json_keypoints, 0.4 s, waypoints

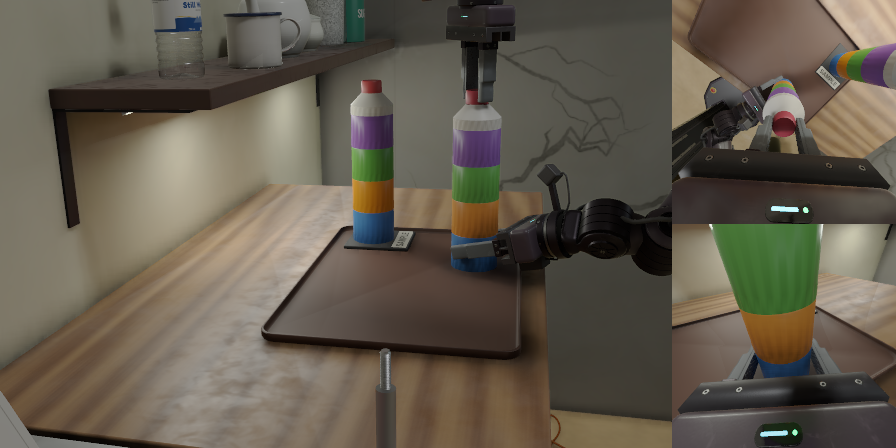R 498 59 35, 96 6 -27, 6 -100 0, 68. L 494 58 268, 1 -1 -100, 87 -49 1, 32. Base. Camera -54 1026 393, 62 -73 -28, -77 -64 -3
{"right": {"points": [382.3, 52.2, 68.1, 495.0, 102.8, 35.3, 500.1, 15.3, 35.1]}, "left": {"points": [493.1, 59.1, 387.6, 516.4, 45.9, 267.8, 471.1, 71.1, 267.4]}, "base": [0.0, 0.0, 0.000]}

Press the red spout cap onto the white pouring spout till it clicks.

{"right": {"points": [382.0, 52.6, 69.1, 494.9, 98.7, 36.0, 499.5, 19.8, 36.2]}, "left": {"points": [492.9, 59.8, 373.8, 511.7, 49.0, 253.9, 474.5, 69.8, 253.7]}, "base": [0.0, -0.1, 0.000]}
